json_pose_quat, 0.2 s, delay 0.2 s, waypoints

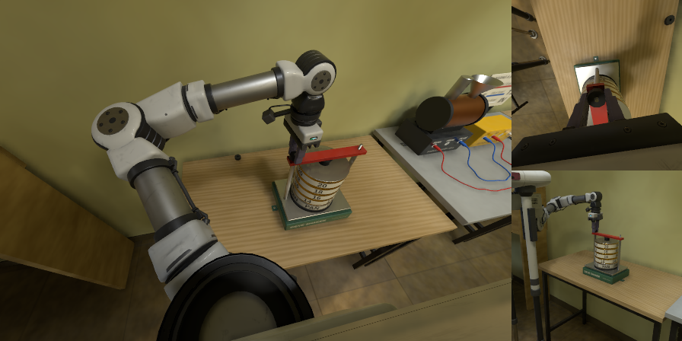R 587 -202 299, 0 0 -100, 100 10 -1, 29. Base. Camera 245 -16 674, 63 -13 -77, -20 -98 0
{"arm": {"position": [0.587, -0.202, 0.299], "rotation": [0.000, -0.672, -0.741, 0.003], "gripper": 0.029}, "base": [0.000, 0.000, 0.000]}

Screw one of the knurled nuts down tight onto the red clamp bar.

{"arm": {"rotation": [-0.006, -0.933, -0.359, -0.003], "gripper": 0.000}}
